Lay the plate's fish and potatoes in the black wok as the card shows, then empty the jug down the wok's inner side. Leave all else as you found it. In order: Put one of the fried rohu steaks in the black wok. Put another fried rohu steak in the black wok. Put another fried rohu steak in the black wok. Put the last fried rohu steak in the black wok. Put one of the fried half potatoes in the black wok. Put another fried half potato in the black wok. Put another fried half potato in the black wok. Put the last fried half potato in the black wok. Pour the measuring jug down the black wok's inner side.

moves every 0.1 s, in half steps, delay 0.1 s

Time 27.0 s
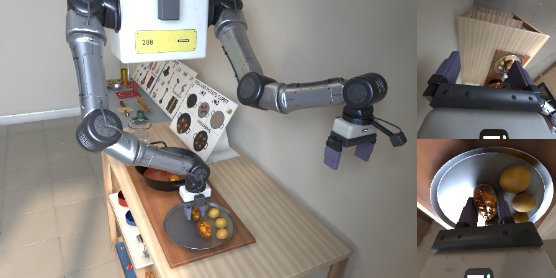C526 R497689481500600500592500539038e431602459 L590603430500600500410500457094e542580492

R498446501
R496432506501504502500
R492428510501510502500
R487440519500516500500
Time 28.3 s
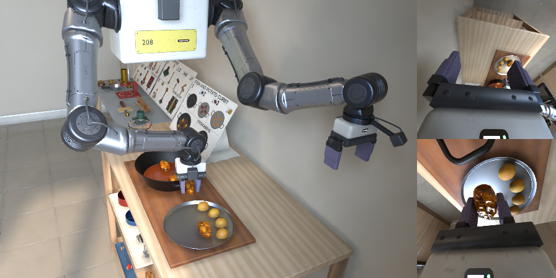C526 R492668489500600500599500517038e422599453 L590603430501600500410500457094e542580492

R441494586500564500500
R438498586500566500500
R436500586500566500500e445544562
R438500586500566500500
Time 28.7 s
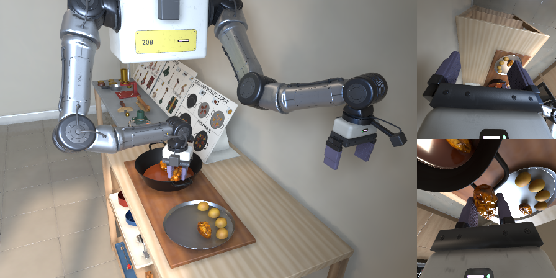C526 R480666506500600500596500473038e411608463 L590603430500600500410500457094e542580492

R440504585501566502500
R440508585501566502500
R440520585500564500500
R442534579500562500500
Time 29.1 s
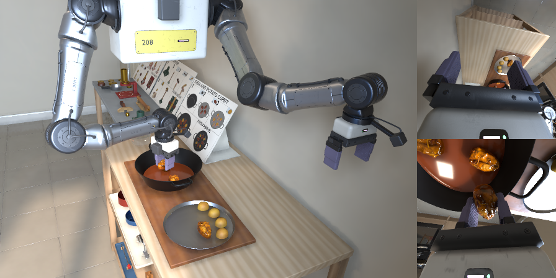C526 R467666524500600501573501431038e398616479 L590603430500600500410500457094e542580492

R454552563500550500500
R468566545500534500500
R484568523500518500500
R493562510
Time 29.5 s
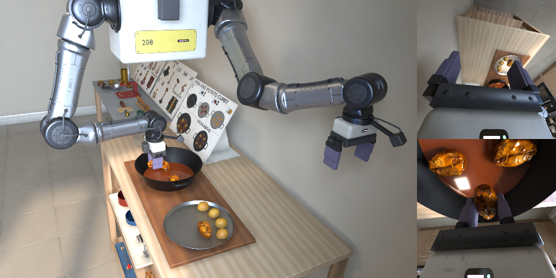C526 R457677537500600500544500410038e388620495 L590603430500600500410500457094e542580492

R500552500
R500542500e511502499
R500526500
R502514499500500500510
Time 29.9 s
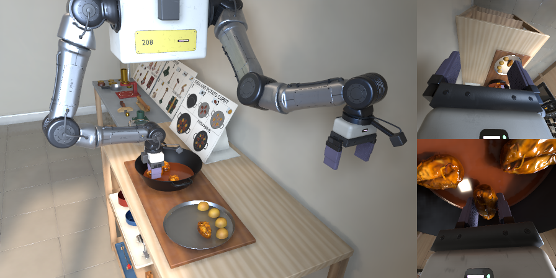C526 R456688539500600501541501409038e389620497 L590603430501600500410500457094e542580492

R500506500500500500507
R500502500
hold
hold
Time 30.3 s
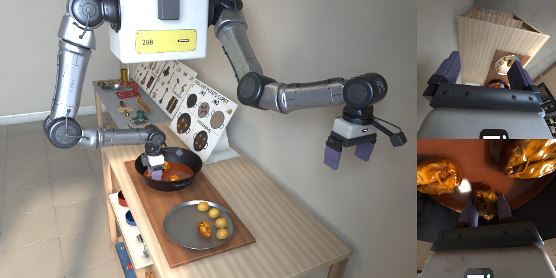C526 R456690539500600500541500409041e390621497 L590603430501600500410500457094e542580492

hold
hold
hold
R500488500
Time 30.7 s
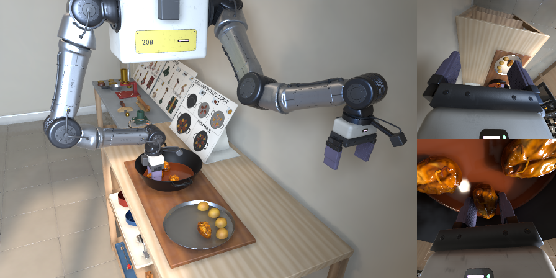C526 R456690539500600500541500409045e389621497 L590603430500600500410500457094e542580492

R500472500
R502450499
R504432494498504501500
R515420475498514501500
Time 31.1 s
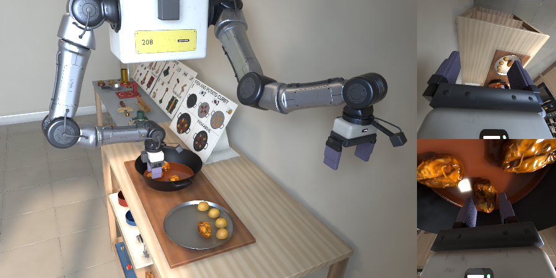C526 R456685539500600500541500409045e388620496 L590603430500600500410500457094e542580492

R531422453500528500500
R551444424500546500500e516498482
R565468407500558500500
R573486394500564500500
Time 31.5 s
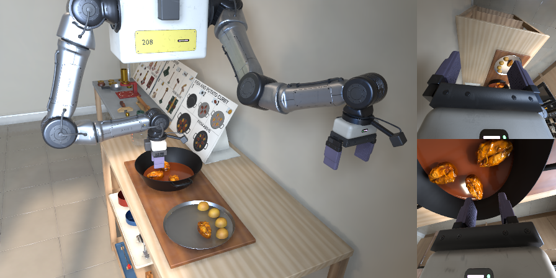C526 R462670529500600500523500403045e389619494 L590603430500600500410500457094e542580492

R572496392500566500500
R573500390498568501500
R574500392498566501500
R574498392500566500500e561506490
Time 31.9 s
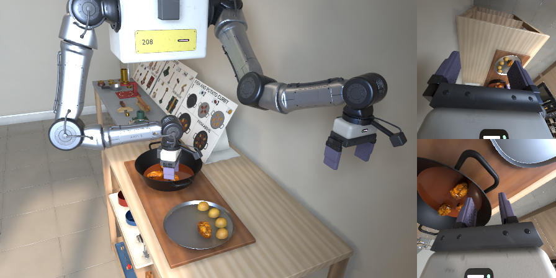C526 R477668507500600500475500403045e397621492 L590603430501600500410500457094e542580492

R573500390499566498503e567502487
R572502392497566499500e572500489
R571508395497564499500
R567520401500560500500
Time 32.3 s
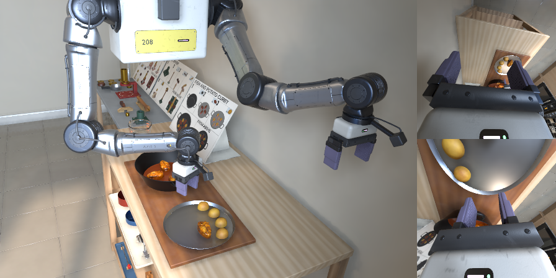C526 R492668484500600500433500426045e411621490 L590603430501600500410500457094e542580492

R559532412500552500500
R540536442497534499500
R518534472497518499500
R503522492
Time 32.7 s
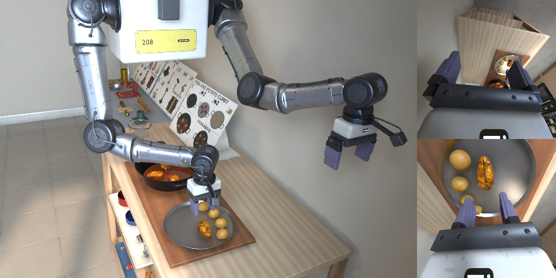C526 R504674467500600501411500455048e426620489 L590603430501600500410501457094e542580492

R501510497
hold
hold
hold
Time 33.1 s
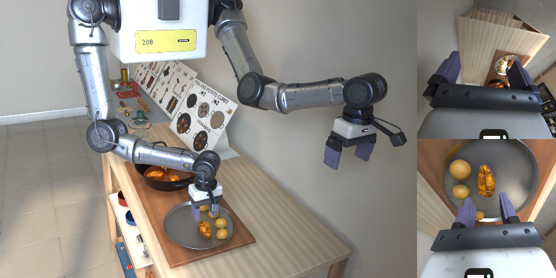C526 R505677465500600500410500457048e428620489 L590603430500600500410500457094e542580492

hold
hold
R499502503
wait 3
R502520495500508500500
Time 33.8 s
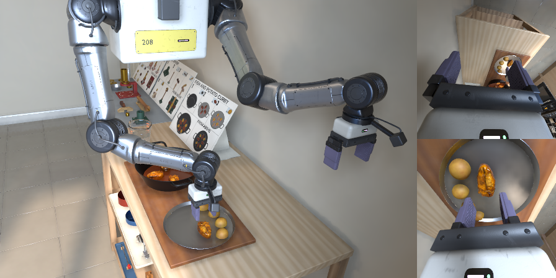C526 R505677466500600500410500457048e427620489 L590603430500600500410500457094e542580492

R504542489500514500500
R503554492
R503554497500504500496
R500542500
